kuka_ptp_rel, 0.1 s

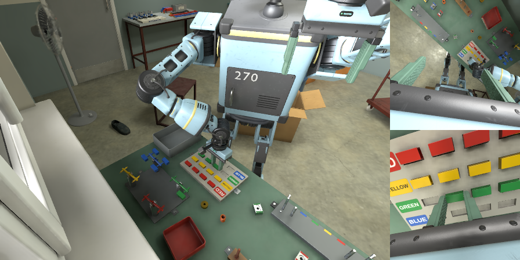R joints 91 25 -123 116 60 -63 133, 298 -104 789, 0 0 -100, -52 -85 0, 33. L joints 134 16 -82 66 -67 115 -122, 474 98 1337, -1 0 -100, 0 -100 0, 110. Torso joints 493. Base. Camera 921 -23 1509, -74 -22 -64, -29 96 1

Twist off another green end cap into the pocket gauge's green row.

R: GRIP(0.0)
